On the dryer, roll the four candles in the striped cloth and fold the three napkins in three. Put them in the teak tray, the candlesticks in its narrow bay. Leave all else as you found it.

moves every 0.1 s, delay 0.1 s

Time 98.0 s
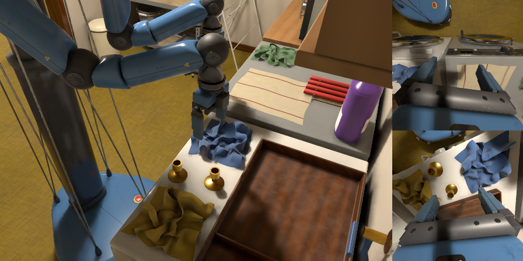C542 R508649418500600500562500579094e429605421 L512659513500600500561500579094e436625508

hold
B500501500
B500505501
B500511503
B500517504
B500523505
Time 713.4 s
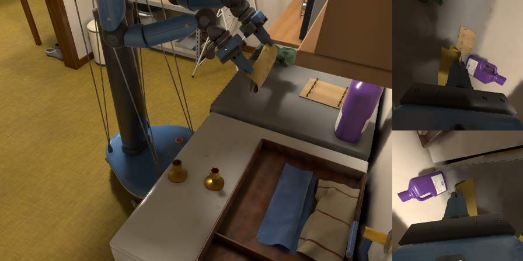C542 R547652491566566465441575530002e430629519 L573651541567566466559425469003e480629617

R507495488 L507495489
R505497492 L505497493
R502498497 L502498496
hold
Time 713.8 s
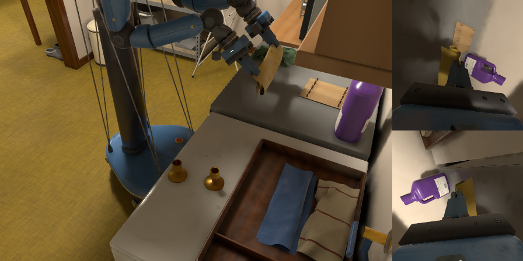C542 R551650485566567466440574530002e435629519 L577650535566567466560426469003e485629612

hold
hold
R500500500
hold
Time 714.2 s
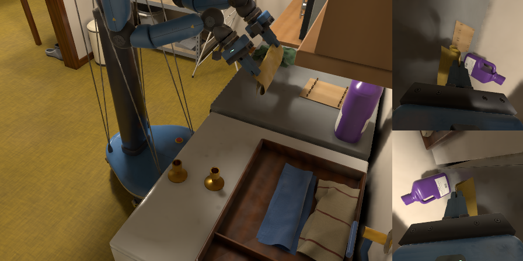C542 R551649485566567465440574530002e435629519 L577649535566567466559426470003e485629612

hold
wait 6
L500500500 B500497500
B501491500
R499500499501500500500 B501483500
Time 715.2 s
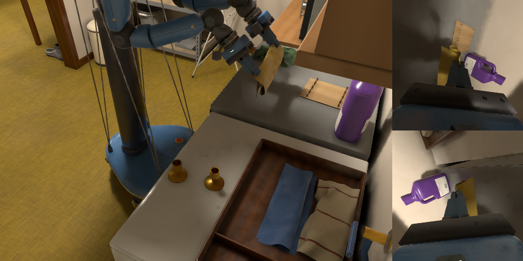C542 R551649485566567465440574530002e435629518 L577650535566567466559426470003e485629611

B502476499
B502469499
R499500497 B503462499
B504456499
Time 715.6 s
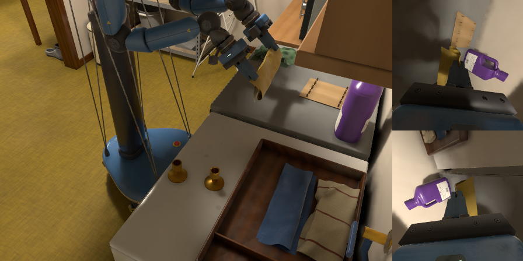C542 R547649476566567466440574531002e432629509 L573650526566567465559426470003e481629602

B504452499
B504448499
B504445499
B505441498
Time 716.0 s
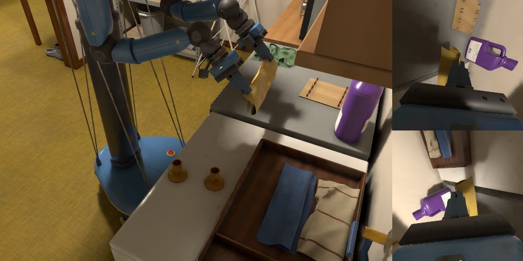C542 R539649456566567466440574531002e423629490 L565650506566567465559426469003e473629583

B505439498
B505438499
B505438499
B505438498
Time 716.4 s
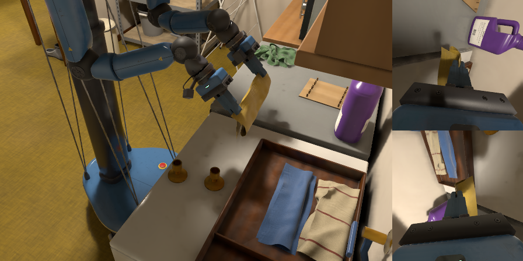C542 R528649431566567465441574531002e413629465 L554650480566567465559426469003e463629558

B504440498
B504442499
B504446499
B504450499
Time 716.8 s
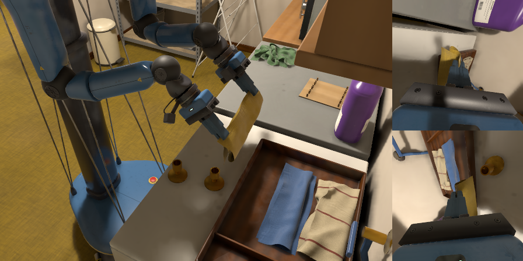C542 R517650406565567465441574532002e402629441 L543650455566567465559426469003e452629533

B504455499
B504460499
B503466499
B502473499
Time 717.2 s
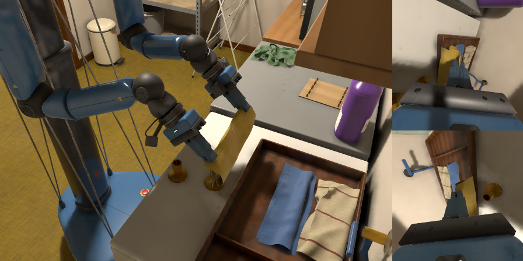C542 R509650388565567465441574532002e394629422 L536649437566567465559426468003e445629514

B501479499
B501486500
hold
hold
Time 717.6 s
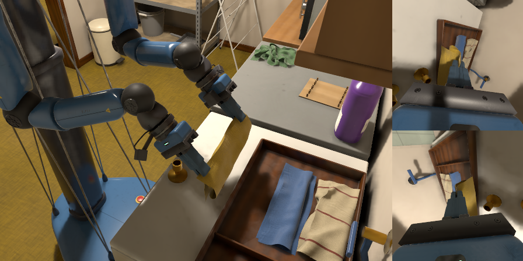C542 R504650377565567465441574532002e390629413 L531649426566567465559426468003e441629505

hold
hold
hold
hold
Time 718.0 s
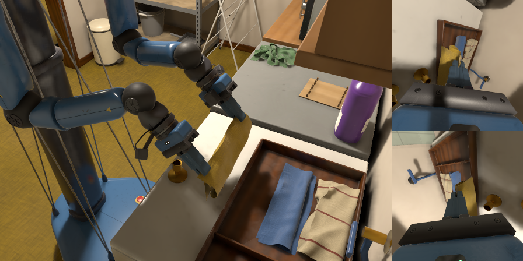C542 R505649378565567465441574532002e390629413 L532650427565567464559426469003e441629505

R504500496 L504499496
R511500495 L511500495
R518500493 L518500493
R524500490 L522501491
